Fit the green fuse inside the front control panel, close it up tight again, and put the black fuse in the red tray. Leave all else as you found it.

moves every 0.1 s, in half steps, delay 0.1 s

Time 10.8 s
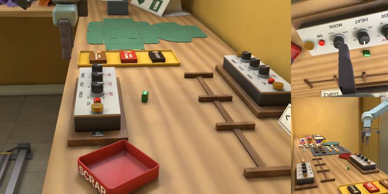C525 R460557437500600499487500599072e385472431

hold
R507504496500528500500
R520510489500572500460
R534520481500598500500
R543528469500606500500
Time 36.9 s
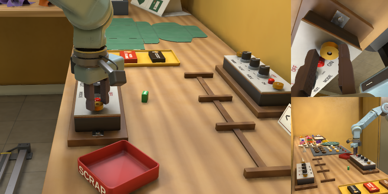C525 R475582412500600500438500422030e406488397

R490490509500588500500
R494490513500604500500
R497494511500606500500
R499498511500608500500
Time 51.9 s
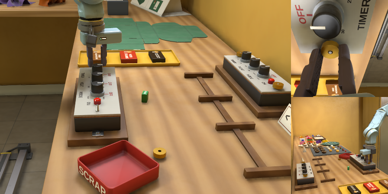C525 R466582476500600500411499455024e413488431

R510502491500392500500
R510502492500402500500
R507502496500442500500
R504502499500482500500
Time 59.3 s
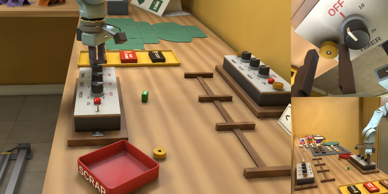C525 R467581474500600500454500411031e416490424

R490494514500608500500
R494496515500608500500
R496498514500606500500
R498500513500608500500
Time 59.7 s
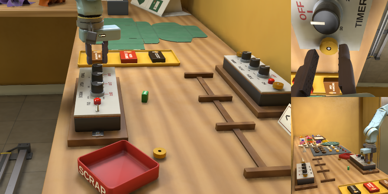C525 R465580477500600500404500471031e411487431

R502500514500608500500
R507498515500608500500
R508500512500610500500
R509500510500612500500
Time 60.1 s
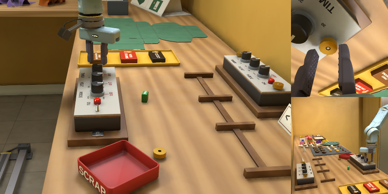C525 R466580480500600500413500550031e409486438

R511500509500610500500
R513500506501612502500
R513500502501614502500
R516500499500618500500
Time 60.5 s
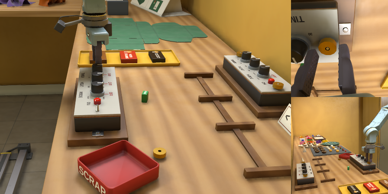C525 R468580481500600500479500598031e407486445

R516500497500616500500
R513502494501616502500
R511500490501618502500
R509500489501616502500
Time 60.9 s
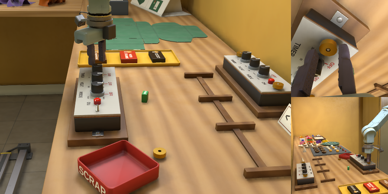C525 R471580481500600500564500577031e406487452

R506500485500616500500
R503500484498618501500e490502520
R499500484501618502500e490502520
R496502482501618502500e487500523
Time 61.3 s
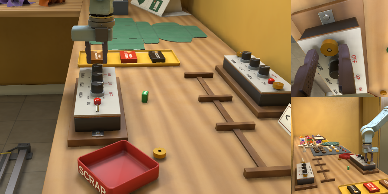C525 R472580478500600500600500499031e404487458

R493504485501616502500
R492510488500610500500
R494510494500568500500
R497506499
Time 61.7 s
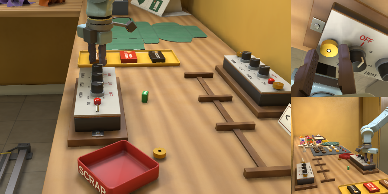C525 R471581474500600500563500423031e402488464

R499504498
hold
hold
hold
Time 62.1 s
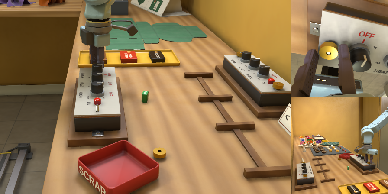C525 R471582474500600500555500417031e401488464

R499500503500500500487
R497500505500492500500
R501500508500450500500
R507500508500406500500
R506500511499386498500
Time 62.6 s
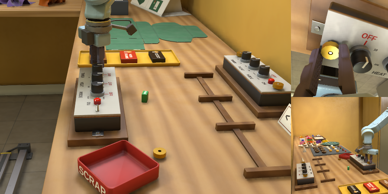C525 R471582475500600500568500427024e402488463

R504500511499382498500
R502498512500382500490
R499498511500382500500
R497498511500384500500
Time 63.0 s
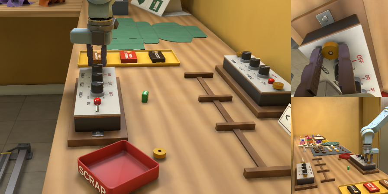C525 R472582478500600500600500506024e405487457

R495498510499382498500
R492498509501382497500
R492500507500382500500
R489500506500382500500
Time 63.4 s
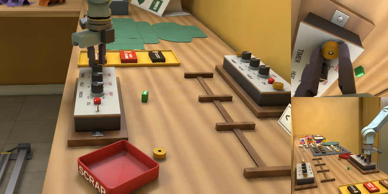C525 R470582480500600500559500581024e407487451

R488500502502382499500
R487500500502384499500
R489500497500386500500e508498461
R490500495500386500500
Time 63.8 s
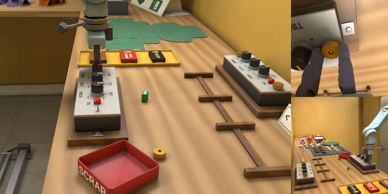C525 R468582480500600500475500597023e408486445

R491500492500388500500
R493500492500388500500
R494500489502386499500
R497500490502390499500
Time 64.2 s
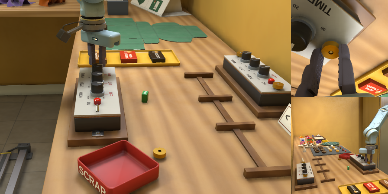C525 R466582479499600500410500544023e411487437

R499500490500392500500
R501500489499392498500
R503500491500394500500
R506500492500394500500
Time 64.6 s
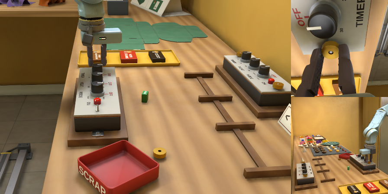C525 R466582476500600500407500464023e413488430

R508500493500396500500
R509500495500404500500
R505500496500442500500
R502500499500480500500
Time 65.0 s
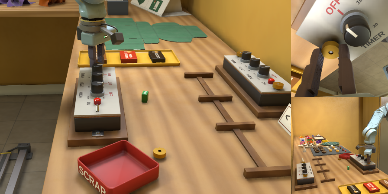C525 R467582475500600500459500409023e416491424

hold
hold
R499500496500500500510
R498498494500506500507
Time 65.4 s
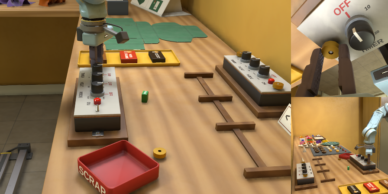C525 R468582475500600500467500406023e417491423

R493494498500544500500e492494502
R489492506500586500500
R489492510500606500500
R492494513500608500500
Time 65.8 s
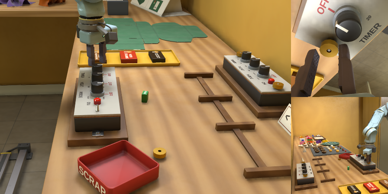C525 R466580475500600500431500428030e415489425

R494496515500608500500
R496498514500606500500
R498498513500606500500
R502500514500606500500
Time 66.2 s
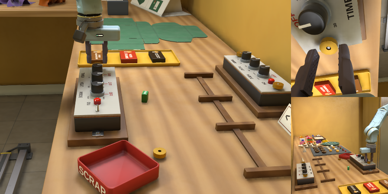C525 R465580478500600500400500501030e411486432

R506500513500608500500
R508500512500610500500
R510500511500612500500
R511500509500612500500
